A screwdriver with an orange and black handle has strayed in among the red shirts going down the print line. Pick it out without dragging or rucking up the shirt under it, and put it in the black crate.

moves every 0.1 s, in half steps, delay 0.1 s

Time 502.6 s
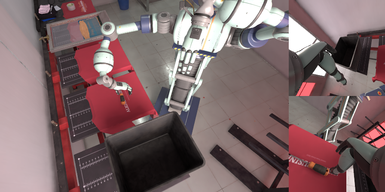C558 R458736407500600501596500526062t515508624i521586626m504584625r488584622e442653473 L538616366500600499537501593096t515512623i521394624m504394625r487393622e628584378

Rt500508500i500495500r500499500
Rt500501500i500499500
Rt500502500i500498500m500499500
R501498504t500498500i500499500
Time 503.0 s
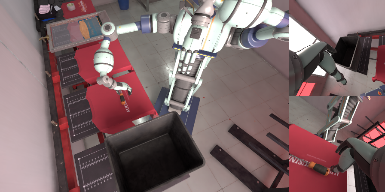C558 R458736407500600500596500526054t515513624i521582626m504582625r488583622e442653473 L538616366500600499537501593096t515512623i521394624m504394625r487393622e628584378

Ri500499500
hold
hold
R493522507499498501500
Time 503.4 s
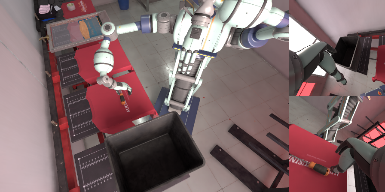C558 R458736408500600500596500526054t515512624i521581626m504582625r488583622e442653473 L538616366500600499537501593096t515512623i521394624m504394625r487393622e628584378

R483548511499494501500
R474572513500490500500
R470582514500490500500
R476578512499492501500e518542440
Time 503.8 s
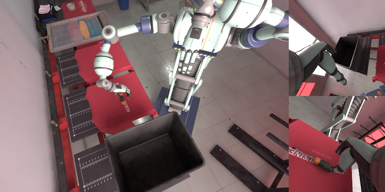C558 R453748409500600500595500531054t515512624i521581626m504582625r488583622e443657470 L538616366500600499537501593096t515512623i521394624m504394625r487393622e628584378

R486564508499494501500
R496546504
R503534506t500502500i500498500m500498500r500498500
R503518503t500505500i500495500m500495500r500495500
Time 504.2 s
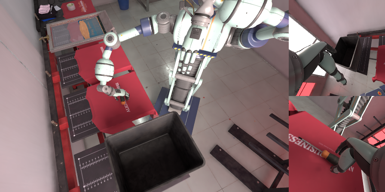C558 R450761410500600500594500534054t515512624i521581626m504582625r488583622e445663464 L538616366500600499537501593096t515512623i521394624m504394625r487393622e628583378

R503510503m500495500r500495500
Rt500505500i500495500m500495500r500495500
R501500504t500504500i500495500m500495500r500495500
Rt500504500i500495500m500495500r500495500
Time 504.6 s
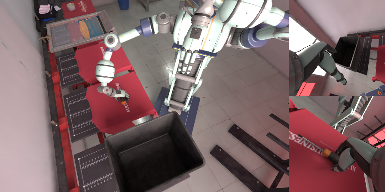C558 R451763410500600500594500534043t515517624i521575626m504576625r488577622e446665463 L538616366500600499537501593096t515512623i521394624m504394625r487393622e628584378

Rt500504500i500494500m500495500r500495500
Rt500504500i500494500m500495500r500495500
Rt500504500i500494500m500495500r500495500
Rt500504500i500494500m500495500r500495500
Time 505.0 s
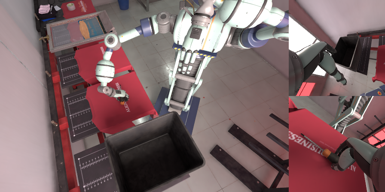C558 R451763410500600500594500534032t515522624i521568626m504569625r488570622e446665463 L538616366500600499537501593096t515512623i521394624m504394625r487393622e628584378

Rt500499500i500499500m500495500r500495500
Rm500495500r500495500
Rt500503499i500496499m500500499r500494500
R500496503t500513498i500492498m500499499r500495500
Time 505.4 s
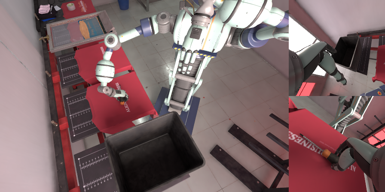C558 R451763410500600500594500534030t515520625i521567626m504564626r488564622e446665463 L538616366500600499537501593096t515512623i521394624m504394625r487393622e628584378

R501486504t501521495i500488497m500497498
R504472504t502525494i500487496m500494498r500496499
R503456506t502523494
R503444503i499486496m500494498r500495498
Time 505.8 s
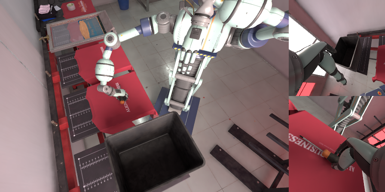C558 R451760411500600500594500534027t516523624i522566626m504565625r487562622e445664464 L538616366500600499537501593096t515512623i521394624m504394625r487393622e628584378

R509436486497496500500
R518430467494492500500e503480465
R527426444492488500500e506480445
R535426429490484501500
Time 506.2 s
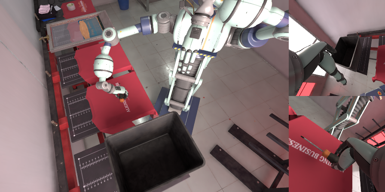C558 R453746406500600497593501538026t516523625i521565626m504564625r487560621e444658467 L538615366500600499537501593096t515512623i521394624m504394625r487393622e628584378

R539428425487482501500
R541426426487482501500t500523494r501498499
R541426429486480502500
R542424431486480502500e522478424
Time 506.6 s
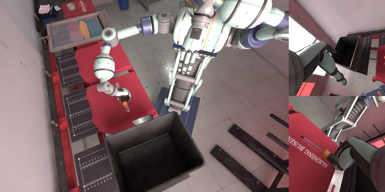C558 R460731389500599488587506549026t516523625i521565626m504564625r487561621e445653459 L538616366500600499537501593096t515512623i521394624m504394625r487393622e628584378

R541424432486480502500
R541422432486480502500
R541422432484480504500
R542422434484480504500
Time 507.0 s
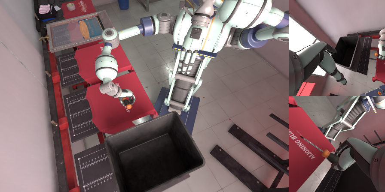C558 R469715373501597477579513560026t516523625i521565626m504564625r488561621e448648449 L538616366500600499537501593096t515512623i521394624m504394625r487393622e628584378

R542422436486478505500e541470424
R543420438487478507500e547466421
R545418436486478508500e553466416
R543424438486480508500e557472417
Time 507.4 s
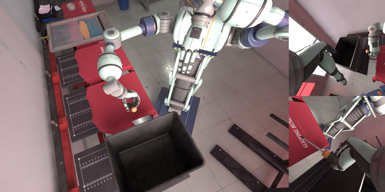C558 R477699358502595468568523570026t516523625i521565626m504564625r488561621e453640438 L538615366500600499537501593096t515512623i521394624m504394625r487393622e629583378

R545420436487478509500
R545420436485478511500
R549432432485476514500
R553442428485476516500
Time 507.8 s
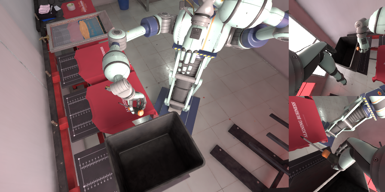C558 R486683343502591459554534577026t516523625i521565626m504564625r488561621e462632426 L538616366500600499537501593096t515512623i521394624m504394625r487393622e628584378

R557452423485474519500
R555464421484474521500
R554480423481474521500e623492424
R552492427480474519500
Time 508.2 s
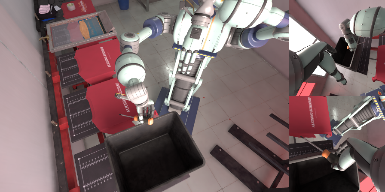C558 R497674325499586449533548581026t516523625i521565626m504564625r488561621e480627412 L538616366500600499537501593096t515512623i521394624m504394625r487393622e628584378

R543510438480476513500t499523493r500498500
R536526453483480508500
R525530471486486502500
R516524488490492501500r501496499
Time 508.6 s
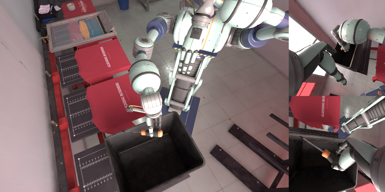C558 R506676310502579439515560579026t515523624i521565626m504564625r487562622e496627402 L538616366500600499537501593096t515512623i521394624m504394625r487393622e628584378

R507514502
hold
R504500516497500500500
hold
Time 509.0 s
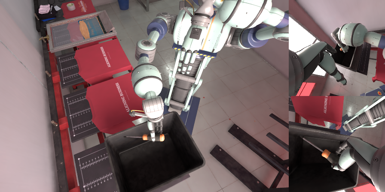C558 R507679307503578437513562577026t515523624i521565626m504564625r488562622e499630401 L538616366500600499537501593096t515512623i521394624m504394625r487393622e628584378

hold
R508518512
R515540508
R522562506
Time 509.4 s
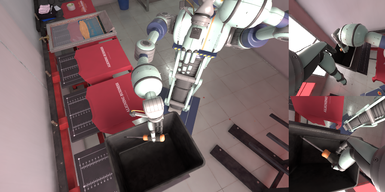C558 R508681307504577436513563577026t515523624i521565626m504564625r488562622e498630401 L538616366500600499537501593096t515512623i521394624m504394625r487393622e629584378

R527574508501500501500
R528584512
R528592515
R526594519500502503500
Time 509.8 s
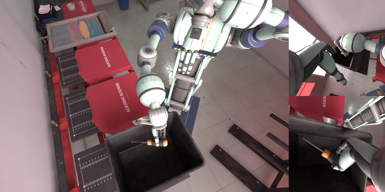C558 R513698306504578437513562577026t515523624i521565626m504564625r488562622e501639399 L538616366500600499537501593096t515512623i521394624m504394625r487393622e629584378

R525594521501502504500
R525592521
R525590524501502501500
R520580525500502503500
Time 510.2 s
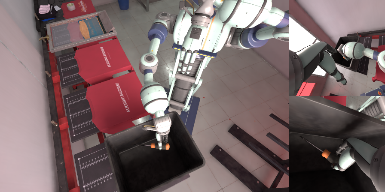C558 R518718307502578438513562578026t515523624i521565626m504564625r488562622e503650398 L538616366500600499537501593096t515512623i521394624m504394625r487393622e628584378

R518568525
R513552523500500503500
R511538520
R506522519
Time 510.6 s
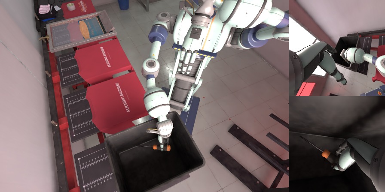C558 R521733309500578438512562578026t515523624i521565626m504564625r488562622e506658399 L538616366500600499537501593096t515512623i521394624m504394625r487393622e628584378

R505512517
hold
hold
hold
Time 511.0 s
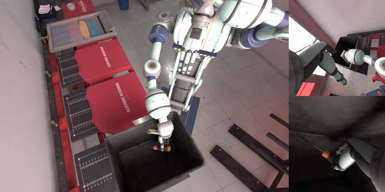C558 R522736310500578438512562578026t515523624i521565626m504564625r488562622e507661399 L538616366500600499537501593096t515512623i521394624m504394625r487393622e628584378

hold
hold
R501492516
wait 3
R502492514t501517496i499489497m500496499r500497499
Rt500506499i500496499m500499500r500499500
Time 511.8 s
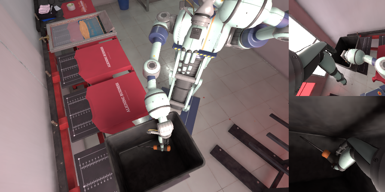C558 R522736310500578438512561578026t515523624i521565626m504564625r488562622e507661399 L538616366500600499537501593096t515512623i521394624m504394625r487393622e629584378

R502492514t500499500i500501500m500501500r500501500
hold
Rt499500500i500501500m500501500r500502500
R501490516t499499500m500501500
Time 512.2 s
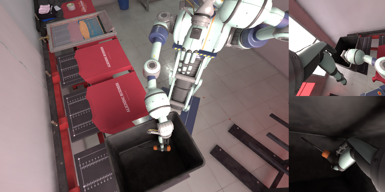C558 R522735310500578438512561578030t516521625i521567626m504565625r488562622e507661399 L538616366500600499537501593096t515512623i521394624m504394625r487393622e629584378

R499480514500500500500t499497500i500502500m500503500r500503500
R497468511501500499500t500494499i500508499m500508499r500508500
R496446507t500493499i500511499m500511500r500510500
R493426504499500499500t500492499i500511499m500512500r500515500e530470488
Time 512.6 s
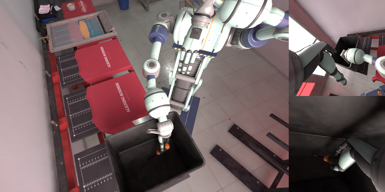C558 R521732309501579439512561578036t515519625i521570626m504569625r487566622e507659398 L538616366500600499537501593096t515512623i521394624m504394625r487393622e629584378

R487406507497500497500t500495500i500507500e516456491
R481392509499500496500t500498500r500508499e512452492 Le490512490
R478388512
R480394513500498497500
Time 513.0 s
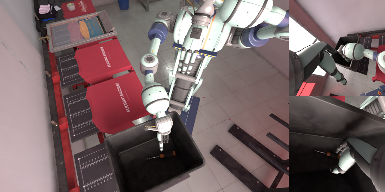C558 R518714308502579438514561578055t515511624i521581625m504581625r487581622e503648398 L538615366499600499537501593096t515512623i521394624m504394625r487393622e629582378

R478384515499498496500
R478388520t500499500i500501500m500502500r500501500
R476392525497500497500t500496500i500505500m500505500r500504500
R475394526499500496500t500492500i500508500m500508500r500508500
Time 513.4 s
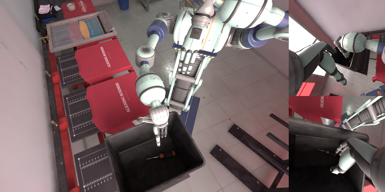C558 R513692308504579438514561578055t515512624i521582625m504582625r487582621e498637400 L538616366500600499537501593096t515512623i521394624m504394625r487393622e629583378

R478408526499500496500t500490501i500510500m500510501r500510500e524462497
R486422524t500489501i500510500m500511501r500511500e533466494
R491440519t500489500i500510500m500511500r500510500
R495458515t500489499i500511499m500511499r500508500
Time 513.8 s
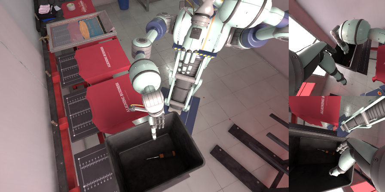C558 R509672311506578437516561578077t515501625i521593626m504593626r487593621e494627403 L538616366500600499537501593096t515512623i521394624m504394625r487393622e629584378

R499480514499500499500t501490498i500509499m500510499r500510500
Ri500506499
R501500513
Rt500499500
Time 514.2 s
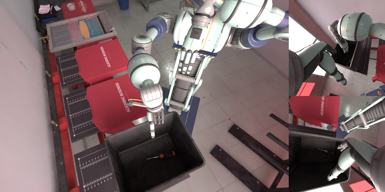C558 R508666312507578437517561577096t515488623i521606624m504605625r487606622e494624404 L538616366500600499537501593096t515512623i521394624m504394625r487393622e629583378

R502500511
hold
hold
hold
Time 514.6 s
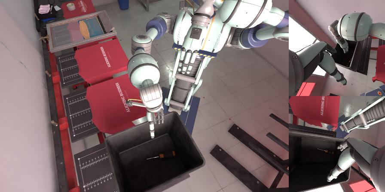C558 R508666312507578437517561577096t515487623i521605624m504606625r487607622e494624404 L538616366500600499537501593096t515512623i521394624m504394625r487393622e629583378

hold
hold
hold
hold
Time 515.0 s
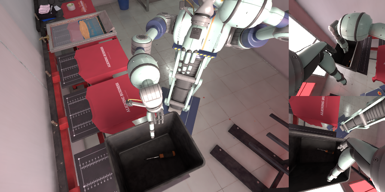C558 R507666312507578437517561577096t515487623i521605624m504606625r487607622e494624404 L538616366500600499537501593096t515512623i521394624m504394625r487393622e629583378

hold
hold
hold
hold
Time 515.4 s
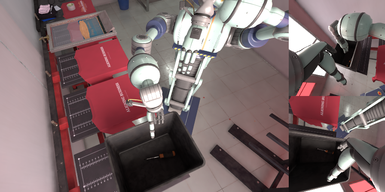C558 R508666312507578437517561577096t515487623i521605624m504606625r487607622e494624404 L538616366500600499537501593096t515512623i521394624m504394625r487393622e629583378

done
